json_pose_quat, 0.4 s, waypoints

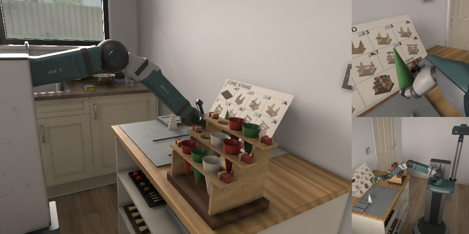R 82 -821 84, 54 -61 -57, -75 -66 0, 29, tips 16 16 125, 15 77 125, 7 43 71. Base. Camera -702 -129 473, 83 -47 -31, -48 -88 4
{"arm": {"position": [0.082, -0.821, 0.084], "rotation": [0.190, 0.809, -0.363, 0.421], "gripper": 0.029, "thumb": [0.016, 0.016, 0.125], "index": [0.015, 0.077, 0.125], "middle": [0.007, 0.043, 0.071]}, "base": [0.000, 0.000, 0.000]}

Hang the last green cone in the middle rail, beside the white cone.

{"arm": {"position": [0.078, -0.817, 0.150], "rotation": [0.178, 0.823, -0.362, 0.401], "gripper": 0.026, "thumb": [0.016, 0.019, 0.125], "index": [0.015, 0.076, 0.125]}, "base": [0.000, 0.000, 0.001]}
